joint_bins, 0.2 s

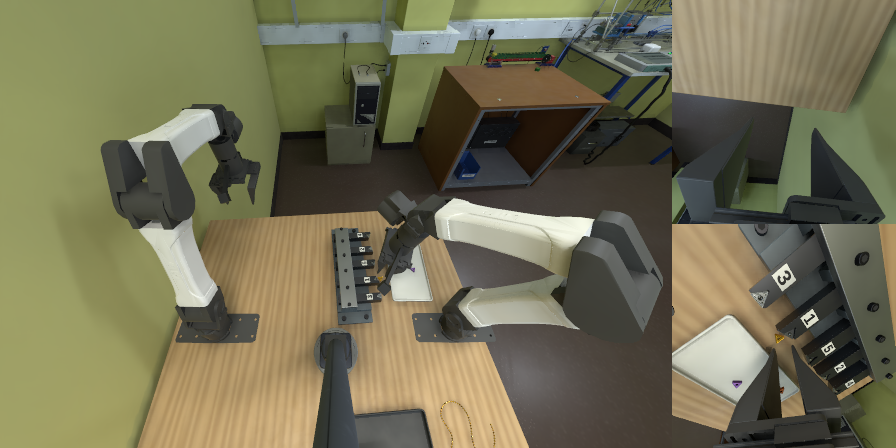R joints 39 -18 138 48 87 59, 193 -131 43, 12 17 -98, 33 92 20, 20. L joints 2 22 81 75 91 2, 398 293 111, 5 2 -100, -1 100 2, 75. Camera -86 0 637, 60 0 -80, 0 -100 0

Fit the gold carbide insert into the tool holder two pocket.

131 144 121 133 132 140 70 128 128 128 128 128 128 255
